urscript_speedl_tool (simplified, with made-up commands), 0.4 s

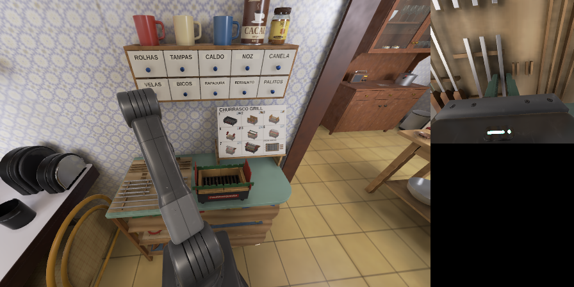R -255 722 588, 1 100 0, -8 0 100, 18. Base. Camera 749, 0 61 79, 100 0 0

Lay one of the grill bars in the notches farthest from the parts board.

speedl(in_tool([0.001, -0.001, 0.000, 0.00, 0.02, -0.02]), a=5)
rq_move(255)
set_base([0.000, 0.000, 0.000])
